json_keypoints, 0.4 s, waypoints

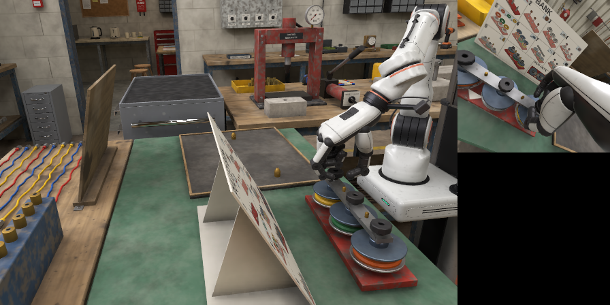R 478 343 100, 0 -1 -100, 100 -3 0, 15, tips 24 41 154, 24 92 156, 9 62 105, -14 57 93, -30 56 84. Base. Camera 854 1090 501, -12 -92 -37, -99 14 -3
{"arm": {"points": [478.7, 343.3, 220.4, 460.9, 343.1, 100.4, 495.8, 342.1, 100.3], "thumb": [24.1, 40.7, 153.9], "index": [24.4, 92.1, 155.7], "middle": [8.7, 61.6, 104.7], "ring": [-14.1, 57.3, 93.1], "little": [-30.1, 55.8, 84.2]}, "base": [0.0, 0.0, 0.000]}

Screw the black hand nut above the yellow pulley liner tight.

{"arm": {"points": [478.3, 285.9, 220.7, 459.6, 285.9, 100.7, 496.5, 284.9, 100.7], "thumb": [24.1, 39.6, 154.4], "index": [24.1, 92.9, 155.8], "middle": [9.2, 61.9, 105.8], "ring": [-14.2, 57.0, 93.6], "little": [-29.6, 55.6, 84.8]}, "base": [-0.1, -0.2, 0.000]}
